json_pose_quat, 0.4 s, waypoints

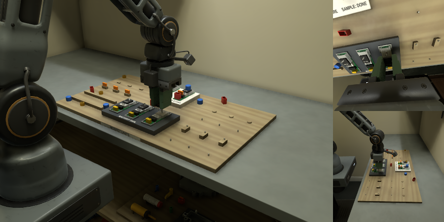R 413 -64 77, 0 0 -100, -5 -100 0, 19. Base. Camera -215 -549 426, 72 54 -43, 59 -81 -2
{"arm": {"position": [0.413, -0.064, 0.077], "rotation": [0.001, -1.000, 0.025, 0.001], "gripper": 0.019}, "base": [0.000, 0.000, 0.000]}

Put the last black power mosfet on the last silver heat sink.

{"arm": {"position": [0.413, -0.059, 0.070], "rotation": [0.001, -1.000, 0.023, -0.002], "gripper": 0.000}, "base": [0.000, 0.000, -0.001]}
